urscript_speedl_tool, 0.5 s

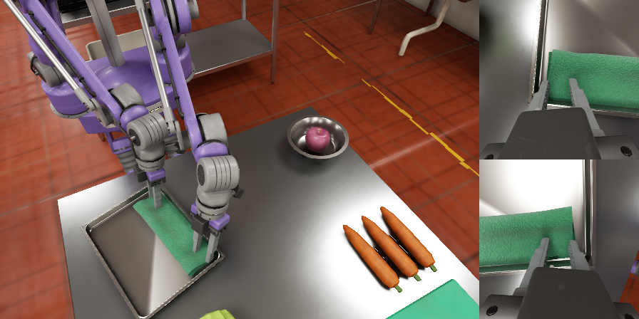R -257 754 503, -15 98 -9, -52 0 86, 30. L -115 753 347, -22 94 -27, -78 0 62, 30. Camera 1576, -3 77 64, 100 4 0

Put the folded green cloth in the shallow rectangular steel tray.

speedl(in_tool([0.072, -0.011, -0.116, 0.00, -0.37, -0.09]), a=5) # right
rq_move(159) # right
speedl(in_tool([0.091, 0.022, -0.101, -0.04, -0.28, 0.15]), a=5) # left
rq_move(158) # left
